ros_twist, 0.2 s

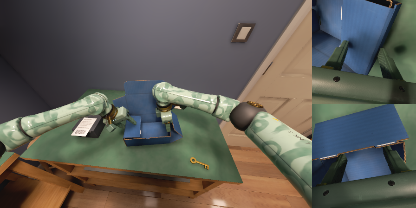R 503 -69 87, -1 -16 -99, -100 -5 2, 70. L 501 136 83, 16 -43 -89, -5 89 -45, 58. Base. Camera 162 -1 541, 74 -2 -67, -2 -100 0

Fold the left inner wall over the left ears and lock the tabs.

right_twist: {linear: {x: 0.000, y: 0.000, z: 0.000}, angular: {x: 0.00, y: 0.00, z: 0.00}}
right_gripper: {position: 0.071}
left_twist: {linear: {x: 0.008, y: 0.000, z: -0.047}, angular: {x: 0.68, y: -0.06, z: 0.03}}
left_gripper: {position: 0.058}
cmd_vel: {linear: {x: 0.000, y: 0.000}, angular: {z: 0.00}}
